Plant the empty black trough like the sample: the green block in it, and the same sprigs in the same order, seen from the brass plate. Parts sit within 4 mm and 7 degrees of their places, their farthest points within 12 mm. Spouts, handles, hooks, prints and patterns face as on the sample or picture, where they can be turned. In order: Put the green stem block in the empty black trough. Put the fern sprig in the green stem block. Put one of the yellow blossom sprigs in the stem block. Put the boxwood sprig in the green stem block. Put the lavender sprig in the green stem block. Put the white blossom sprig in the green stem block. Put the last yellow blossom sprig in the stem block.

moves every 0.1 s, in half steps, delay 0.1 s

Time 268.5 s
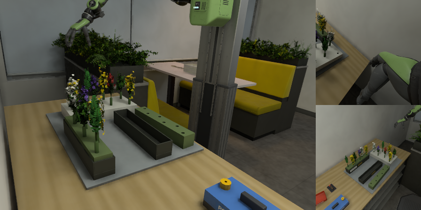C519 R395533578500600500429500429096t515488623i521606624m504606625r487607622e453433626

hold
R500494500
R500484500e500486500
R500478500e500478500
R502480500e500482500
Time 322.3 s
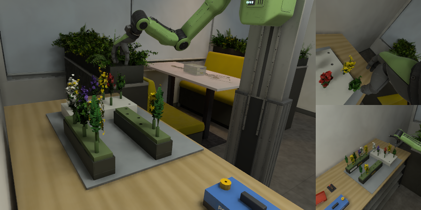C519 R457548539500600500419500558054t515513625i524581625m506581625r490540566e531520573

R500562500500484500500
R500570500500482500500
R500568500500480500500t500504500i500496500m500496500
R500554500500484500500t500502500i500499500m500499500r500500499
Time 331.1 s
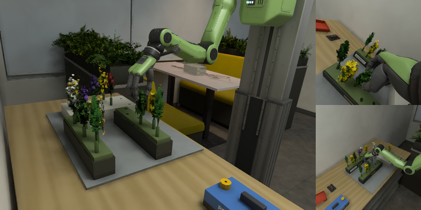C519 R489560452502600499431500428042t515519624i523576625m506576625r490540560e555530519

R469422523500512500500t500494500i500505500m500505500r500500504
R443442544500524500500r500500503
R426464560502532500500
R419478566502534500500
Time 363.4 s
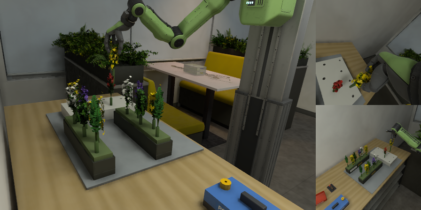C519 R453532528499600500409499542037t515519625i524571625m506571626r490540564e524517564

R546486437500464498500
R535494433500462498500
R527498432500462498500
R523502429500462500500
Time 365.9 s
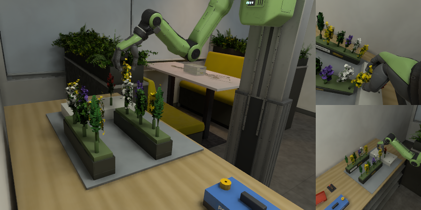C519 R470545489499600502405500467036t515520624i524571625m506571626r490540564e541530543

R500508500
hold
hold
hold
hold
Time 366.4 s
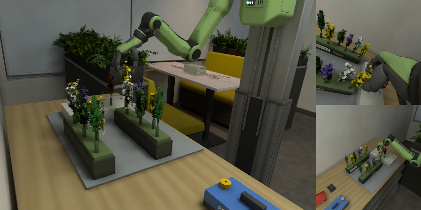C519 R470548489499600502406500467036t515520624i524571625m506571626r490540564e542530543

R500506500t501506499i499496499m500498499r500501499
R500514500t501509499i499494499m500496499r500500497
R500528500500498500500m500496499r500500497
R500540500500496500500t501510498i499494499m500496499r500500497
R500550500t501512498i499493499m500496499r500500497
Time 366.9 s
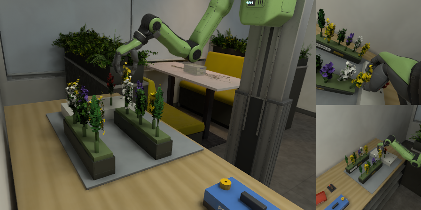C519 R470550489499600502406500466033t516522624i523570625m506569625r490540562e542531544

R500552502500498500500t501514497i499492498m500495498
R500544502500498500500t501515497i499491498m500494498r500501497
R500534500t501516496i499490498m500493498
R500520500500498500500t501517496m500493498
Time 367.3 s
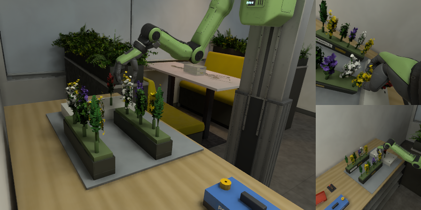C519 R470560489499600502407499464030t515524624i523568625m506568624r490541558e545532545

Rr500501499
R500512502502500498500
hold
hold
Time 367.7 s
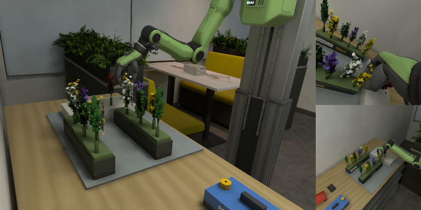C519 R470561489498600502407499464027t515526623i523567625m506567624r490542556e546532545

R500506502t501511497i500494498m500496498
R502500502t500504499i500498499m500498499
Rt500499500i500501500m500501500
R498498500t500498500i500502500m500502500
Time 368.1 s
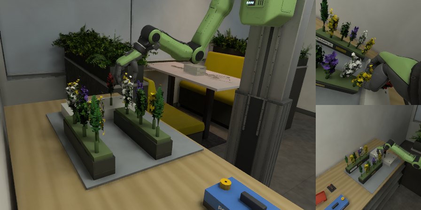C519 R470560489499600502407500464027t515525623i523567625m507567624r490542556e546532545

R500484500500502500500t500497500i500503500m500503500
R500466500t500497500i500504500m500504500
R500440500500504500500t500493501i500508501m500507501r500499504
R500420502500506500500t500495501i500505501m500505501r500499505
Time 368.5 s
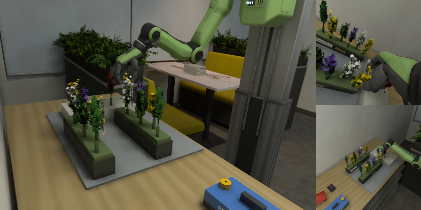C519 R470557489499600502406500465035t515522624i523571625m507571624r490542556e545532545

R502408509497506506500t500488500i500511500m500512500r500499505
R507408516496504511500t500482500i500517500m500518500r500499505
R515424531492502521500i500516500m500516500r500499504
R520442544489502528500r500499503
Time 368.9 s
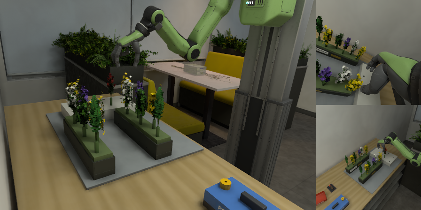C519 R470539491495600500405495468061t515509624i523585626m507585625r490541562e540529545

R527460554487502528500r500500502
R528470556489502526500
R523482549493502517500
R516490535496504509500
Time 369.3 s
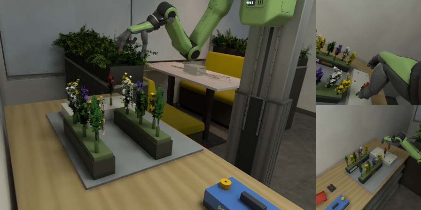C519 R475529501474596492408473471080t515499624i523594626m507594625r490540566e544531562

R507496516
hold
hold
R500500500
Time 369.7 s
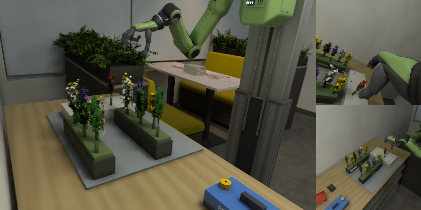C519 R477527506470595491409469473080t515499624i523594626m507594625r490540566e545530571

hold
hold
hold
hold
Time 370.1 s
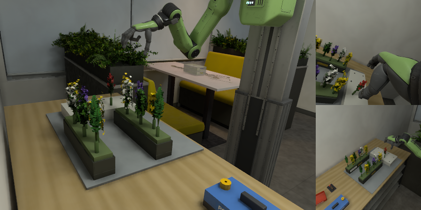C519 R477527506470595491409469473080t515499624i523594626m507594625r490540566e545530571

hold
hold
hold
hold
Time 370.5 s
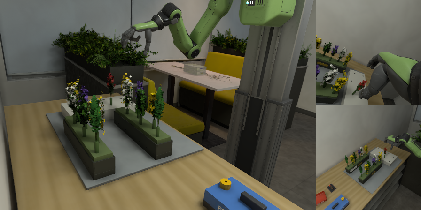C519 R477527506470595491409469473080t515499624i523594626m507594625r490540566e545530571

hold
hold
hold
hold
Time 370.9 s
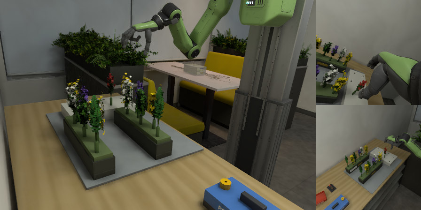C519 R477527506470595491409469473080t515499624i523594626m507594625r490540566e545530571

done
